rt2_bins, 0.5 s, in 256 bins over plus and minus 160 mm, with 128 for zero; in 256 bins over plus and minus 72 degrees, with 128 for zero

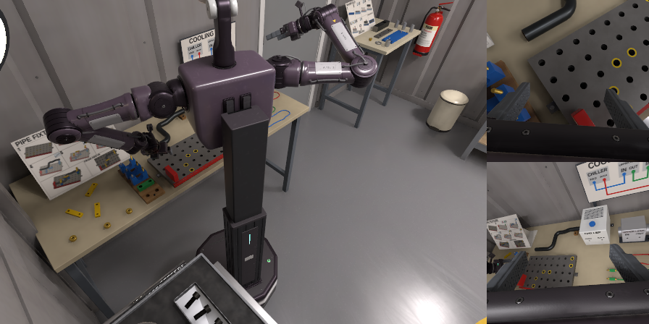R 374 -380 567, 62 61 -50, 51 -79 -33, 110. L 314 250 140, 54 -20 -82, -34 -94 0, 100. Base. Camera -818 340 1126, 64 -31 -70, -42 -91 0

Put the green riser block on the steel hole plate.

0 128 128 128 128 128 128 0 90 181 143 127 129 174 24 128 128 128
